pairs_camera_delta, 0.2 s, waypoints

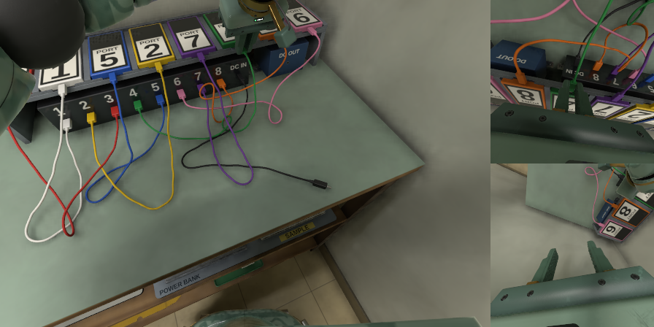R 210 -313 238, 13 34 93, -85 -45 28, 55. L -3 -255 496, -17 13 98, -93 32 -21, 11. Base. Head -3 57. Camera 1223, 0 -54 -84

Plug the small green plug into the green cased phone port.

R: position x=+0 y=+0 z=+0 | L: position x=-4 y=-7 z=+5 rotation rx=+1.0 ry=+0.0 rz=+0.0 grip=-11 | base forward=+0 left=+0 turn_left=+0.0 | head pan=+0.1 tilt=-0.1
